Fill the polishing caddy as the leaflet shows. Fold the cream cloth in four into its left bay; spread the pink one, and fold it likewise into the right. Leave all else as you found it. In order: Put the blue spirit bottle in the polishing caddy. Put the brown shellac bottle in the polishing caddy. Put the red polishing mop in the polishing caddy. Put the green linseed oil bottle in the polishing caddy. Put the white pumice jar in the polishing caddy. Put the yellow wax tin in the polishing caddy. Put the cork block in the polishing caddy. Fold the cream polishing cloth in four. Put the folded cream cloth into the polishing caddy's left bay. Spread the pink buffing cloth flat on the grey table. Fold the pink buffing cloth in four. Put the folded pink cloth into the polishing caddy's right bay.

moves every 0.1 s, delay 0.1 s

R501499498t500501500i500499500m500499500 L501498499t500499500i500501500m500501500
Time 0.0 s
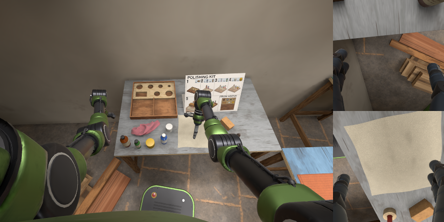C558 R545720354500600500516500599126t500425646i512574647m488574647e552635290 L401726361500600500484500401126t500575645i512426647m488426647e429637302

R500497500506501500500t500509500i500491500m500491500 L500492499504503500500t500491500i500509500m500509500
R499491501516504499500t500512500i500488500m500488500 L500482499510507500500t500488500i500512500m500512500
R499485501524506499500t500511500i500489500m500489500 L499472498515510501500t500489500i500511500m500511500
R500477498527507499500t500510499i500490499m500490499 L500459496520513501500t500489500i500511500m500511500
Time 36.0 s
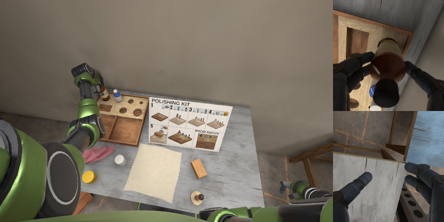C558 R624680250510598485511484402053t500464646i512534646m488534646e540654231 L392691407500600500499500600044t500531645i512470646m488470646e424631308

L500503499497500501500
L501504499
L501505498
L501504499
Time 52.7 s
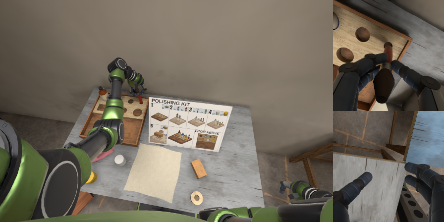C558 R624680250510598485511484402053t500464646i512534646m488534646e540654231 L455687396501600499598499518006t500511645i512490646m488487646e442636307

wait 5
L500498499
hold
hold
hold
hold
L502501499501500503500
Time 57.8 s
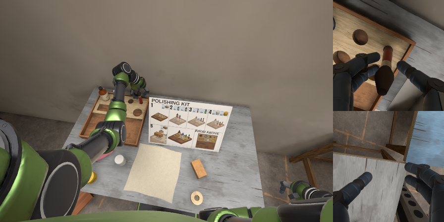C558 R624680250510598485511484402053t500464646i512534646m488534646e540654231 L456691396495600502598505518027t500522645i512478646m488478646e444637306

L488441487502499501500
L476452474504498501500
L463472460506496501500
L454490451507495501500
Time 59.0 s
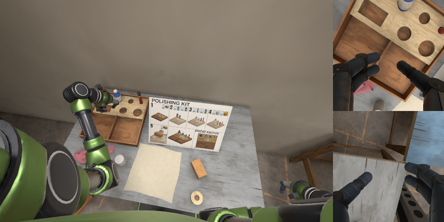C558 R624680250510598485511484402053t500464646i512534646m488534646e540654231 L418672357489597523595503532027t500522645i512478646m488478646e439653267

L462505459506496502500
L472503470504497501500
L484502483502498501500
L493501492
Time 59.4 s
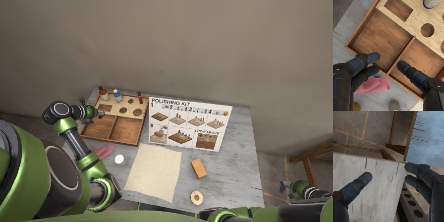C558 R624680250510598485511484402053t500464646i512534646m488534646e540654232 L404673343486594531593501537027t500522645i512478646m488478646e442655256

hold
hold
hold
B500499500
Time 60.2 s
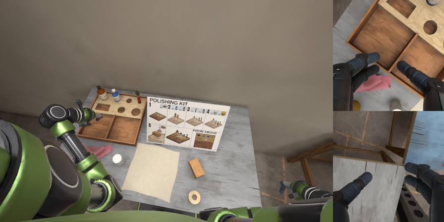C558 R625679250511598485511484402053t500464646i512534646m488534646e541654231 L403674340486594530592501538027t500522645i512478646m488478646e444655255

B497450499
B498454499
B499465499
B499481499
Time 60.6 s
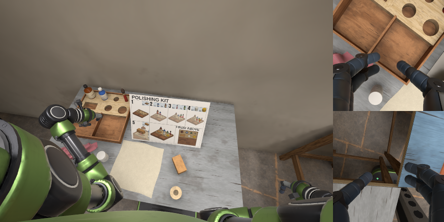C558 R622681251510598485511484402053t500464646i512534646m488534646e535654233 L400673341485594531592502538027t500522645i512478646m488478646e438655256

hold
hold
L497501499
hold
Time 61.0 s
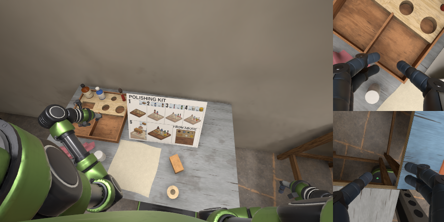C558 R624680250511598485511484402053t500464646i512534646m488534646e540653231 L402674341486594531592501538027t500522645i512478646m488478646e443655255

hold
hold
hold
hold
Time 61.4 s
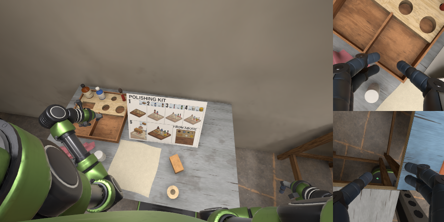C558 R623680250510598485511484402053t500464646i512534646m488534646e539654232 L401673341485594531592502538027t500522645i512478646m488478646e442655255

hold
hold
hold
hold
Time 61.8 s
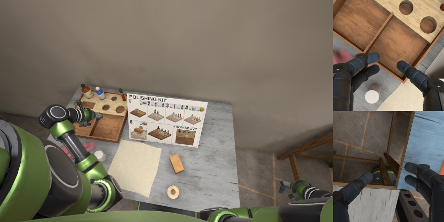C558 R624680250511598485511484402053t500464646i512534646m488534646e541654232 L402674341486594531592502538027t500522645i512478646m488478646e443655255

L493501491499495499500t500506500i500495500m500495500
L484503482498490497500t500514500i500487500m500487500
L471506470497483495500t500514500i500487500m500487500
L463507462497477494500m500490500
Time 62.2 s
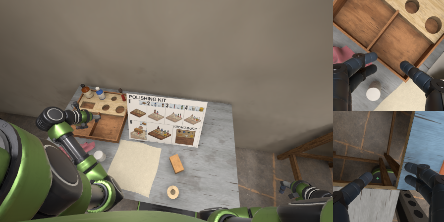C558 R624680250510598485511484402053t500464646i512534646m488534646e540654232 L398674337486595528589500545043t500531645i512471646m488471646e443655254

L457508456496473493500i500495500
L455509454496472493500
L454509453495471493500
L454510453495471493500
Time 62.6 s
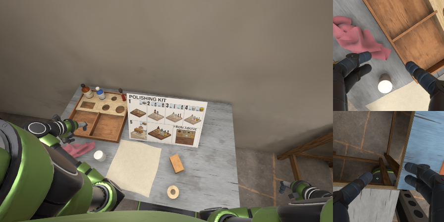C558 R624680250510598485511484402053t500464646i512534646m488534646e540654232 L383677322487597520571495571056t500537645i512464646m488464646e444655252

L453509452495471493500
L453509452495471493500
L453509452494471493500
L453510453494471493500
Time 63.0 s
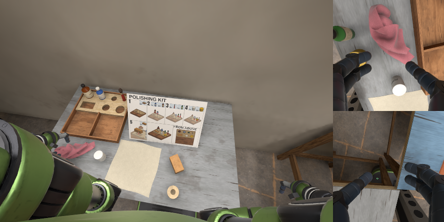C558 R624680250510598485511484402053t500464646i512534646m488534646e540654232 L367681305491599510541494591056t500537645i512464646m488464646e441655253

L455509454495472494500
L458508457495474494500
L467506466496479495500
L475504475497485497500
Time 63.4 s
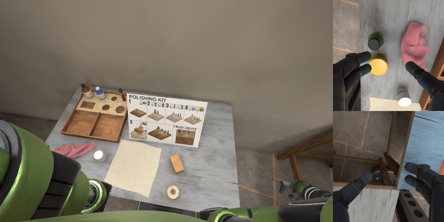C558 R624680250510598485511484402053t500464646i512534646m488534646e540654232 L352684289498600502509498600056t500537645i512464646m488464646e433654254

L486502486498492499500
hold
hold
hold
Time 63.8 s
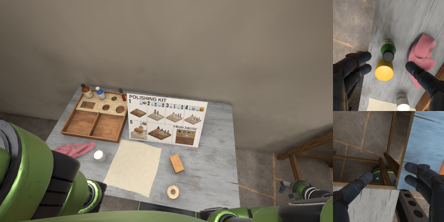C558 R624680250510598485511484402053t500464646i512534646m488534646e540654232 L347685285500600500499500600056t500537645i512464646m488464646e429653254

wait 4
L501500500
hold
hold
hold
L500512499
L500525498500499500500
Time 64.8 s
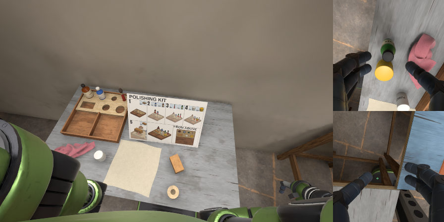C558 R624680250510598485511484402053t500464646i512534646m488534646e540654232 L347685285500600500499500600056t500537645i512464646m488464646e429653254

L501538498
L501543498
L502539499
L501530499500500500500
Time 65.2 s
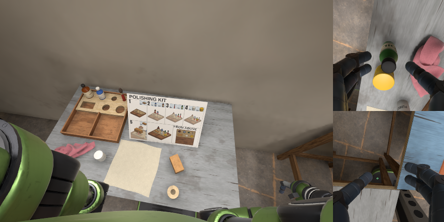C558 R624680250510598485511484402053t500464646i512534646m488534646e540654232 L347697284500600500498500600056t500537645i512464646m488464646e431654253

L501517499
L500508499
hold
Lt500496500i500504500m500504500
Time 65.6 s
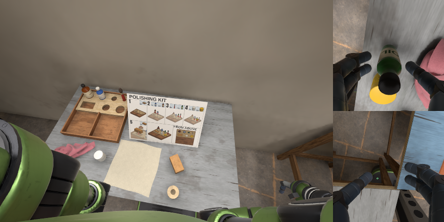C558 R624680250510598485511484402053t500464646i512534646m488534646e540654232 L347705284500600500498500600056t500537645i512464646m488464646e432654253

Lt500488500i500512500m500512500
hold
Lt500489500i500512500m500512500
Lt500499500i500501500m500501500
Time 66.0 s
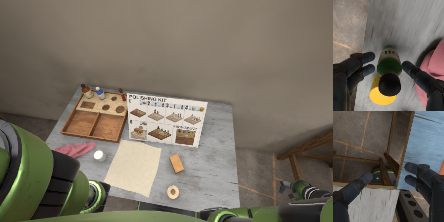C558 R624680250510598485511484402053t500464646i512534646m488534646e540654232 L347705284500600500498500600039t500528645i512472646m488473647e432654253

Lt500496499i500502499m500502499
Lt500491497i500505498m500505498
Lt500487495i500509497m500509497
hold
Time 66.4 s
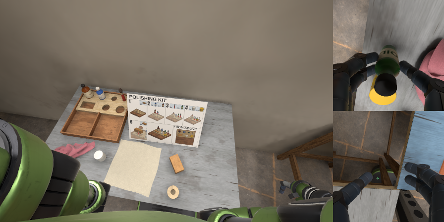C558 R624680250510598485511484402053t500464646i512534646m488534646e540654232 L347705284500600500498500600030t500524645i512476646m488477646e432654253

Lt500488496i500511497m500511497
Lt500489497i500512497
hold
hold
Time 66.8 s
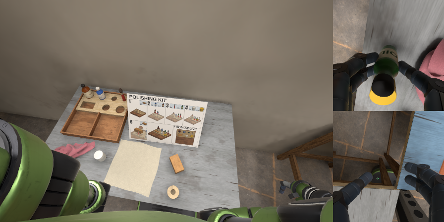C558 R624680250510598485511484402053t500464646i512534646m488534646e540654232 L347705284500600500498500600028t500522644i512477646m488478646e432654253

L501486500
L501473500
L502461504
L505457509500502500500
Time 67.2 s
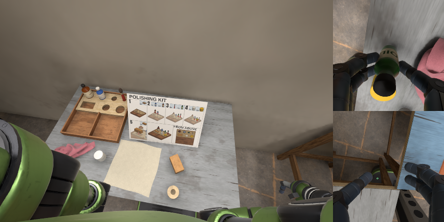C558 R624680250511598485511484402053t500464646i512534646m488534646e540654232 L347701284500600500498500600028t500523644i512477646m488478646e432654253

L512462523500504500500
L519472538500507500500
L527485554500509500500
L531495562500510499500
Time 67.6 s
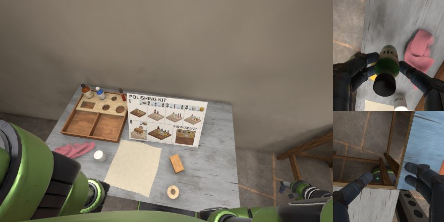C558 R624680250511598485511484402053t500464646i512534646m488534646e540654232 L351688292500600500502500600028t500523644i512477646m488478646e432654255

L534500566501511499500
L534502568501511500500
L534502568501511500500
L534502568501511500500
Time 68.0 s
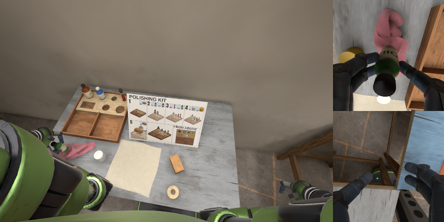C558 R624680250511598485511484402053t500464646i512534646m488534646e540654232 L362687314500600499515501599028t500523644i512477646m488478646e433654258

L534502568501512500500
L534502568501512500500
L534502568501512500500
L534502568501511499500
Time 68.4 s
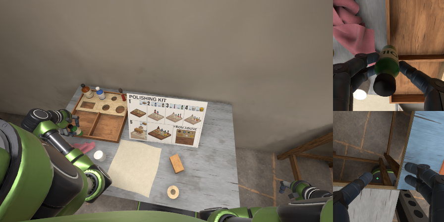C558 R624680250511598485511484402053t500464646i512534646m488534646e540654232 L374689338500600499529501596028t500523644i512477646m488478646e430652265

L534502568501511499500
L533502568501511500500
L533502568502511500500
L533501568502511500500
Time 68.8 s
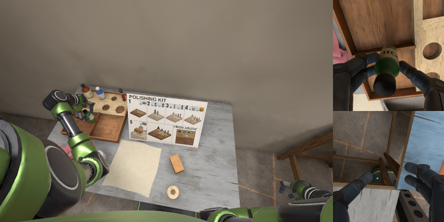C558 R624680250510598485511484402053t500464646i512534646m488534646e540654231 L386690363500600499542501591028t500523644i512477646m488478646e427649278

L534501568501512500500
L534501567501512500500
L532501565501511500500
L530502560501510500500
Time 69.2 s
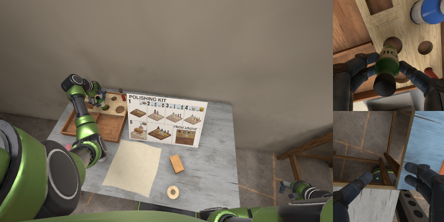C558 R624680250510598485511484402053t500464646i512534646m488534646e540654231 L398691387500600499555501584028t500523644i512477646m488478646e425641294

L522507545501507500500
L514512528501505500500
L506510512
L502504504
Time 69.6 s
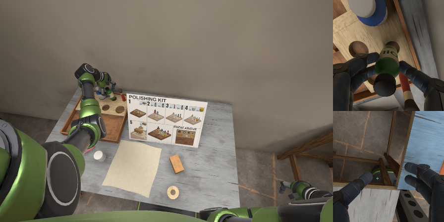C558 R624680250510598485511484402053t500464646i512534646m488534646e540654231 L406694404500600499562501578028t500523644i512477646m488478646e424631309

hold
L500499499501500500500
hold
hold
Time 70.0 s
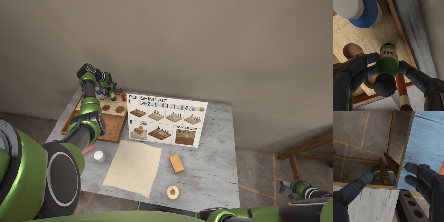C558 R624680250510598485511484402053t500464646i512534646m488534646e540654231 L407695405500600500563500577028t500523644i512477646m488478646e425630311

L501501499499500501500
L501503499497500502500
L501504500497500503500
L501505500
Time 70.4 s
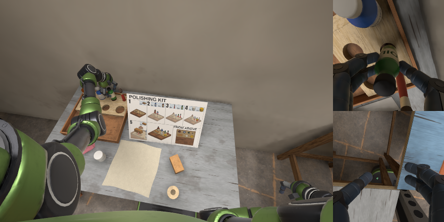C558 R624680250510598485511484402053t500464646i512534646m488534646e540654231 L407696405499600498563502577028t500523644i512477646m488478646e425629311

L501506499
L500506498
L500506498
L500505499
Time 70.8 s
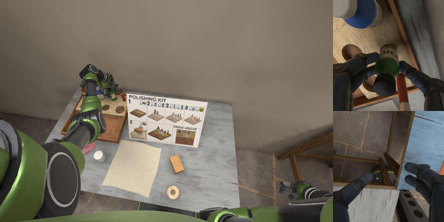C558 R624680250510598485511484402053t500464646i512534646m488534646e540654231 L407698405497600497563504577028t500523644i512477646m488478646e425628312

L500505499
L501505499
L501506499
L501506499
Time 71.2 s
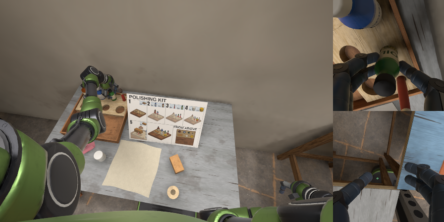C558 R624680250510598485511484402053t500464646i512534646m488534646e540654231 L407701405497600497563504577028t500523644i512477646m488478646e425628313

L500506499
L500505499
hold
hold
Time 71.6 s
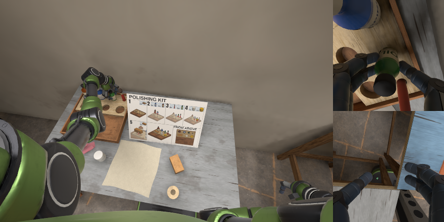C558 R624680250510598485511484402053t500464646i512534646m488534646e540654231 L407703405497600497563504577028t500523644i512478646m488478645e424627314

hold
L500499499
hold
hold
hold
L500498499
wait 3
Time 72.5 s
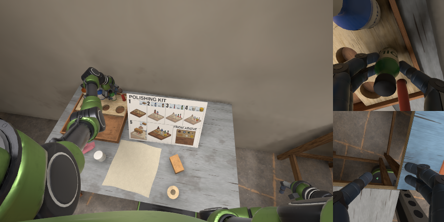C558 R624680250510598485511484402053t500464646i512534646m488534646e540654231 L407703405497600497563504577028t500523644i512477646m488478646e424627314

hold
L501499499t500494499i500505499m500505499
Lt500499500i500501500m500501500
Lt500501500i500498500m500498500
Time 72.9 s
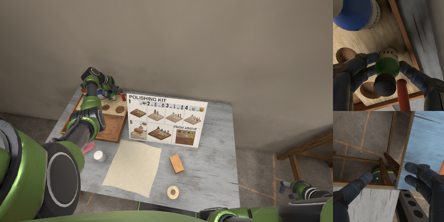C558 R624680250510598485511484402053t500464646i512534646m488534646e540654231 L407703405497600497563504577028t500523644i512477646m488478646e424627314

Lt500503500i500497500m500497500
Lt500504500i500496500m500496500
Lt500506500i500495500m500494500
Li500495500
Lt500504501m500496501
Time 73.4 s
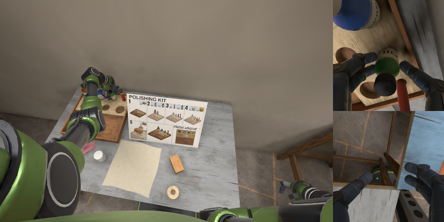C558 R624680250510598485511484402053t500464646i512534646m488534646e540654231 L407703406497600497563504577037t500528645i512473646m488474646e424627314

Lm500497501
hold
Lm500499500
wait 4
L500498498
hold
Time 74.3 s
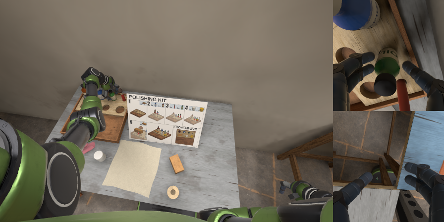C558 R624680250510598485511484402053t500464646i512534646m488534646e540654231 L407703406497600497563504577045t500532646i512470646m488469647e424627314

hold
hold
L501488498
L501476497
